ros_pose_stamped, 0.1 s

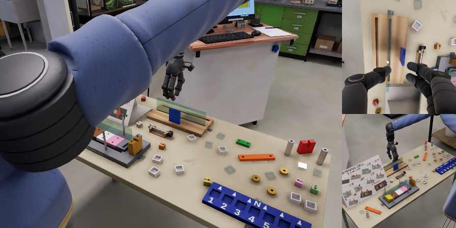R 883 -207 159, -10 3 -100, -96 25 10, 36, tips 0 -30 177, 15 28 178, -15 29 178. Base. Camera -160 -498 727, 81 24 -53, 29 -96 2
pose: {position: {x: 0.8832, y: -0.2068, z: 0.1595}, orientation: {x: 0.613, y: -0.789, z: -0.039, w: 0.030}}
gripper: {position: 0.0365}
thumb: {thumb_x: 0.0000, thumb_y: -0.0304, thumb_z: 0.1768}
index: {index_x: 0.0152, index_y: 0.0284, index_z: 0.1780}
middle: {middle_x: -0.0152, middle_y: 0.0286, middle_z: 0.1778}
base: {forward: 0.0000, left: 0.0000, turn_left: 0.000}

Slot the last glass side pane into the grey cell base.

pose: {position: {x: 0.9022, y: -0.2279, z: 0.1509}, orientation: {x: 0.613, y: -0.789, z: -0.034, w: 0.028}}
gripper: {position: 0.0366}
thumb: {thumb_x: 0.0000, thumb_y: -0.0305, thumb_z: 0.1767}
index: {index_x: 0.0152, index_y: 0.0285, index_z: 0.1779}
middle: {middle_x: -0.0152, middle_y: 0.0287, middle_z: 0.1778}
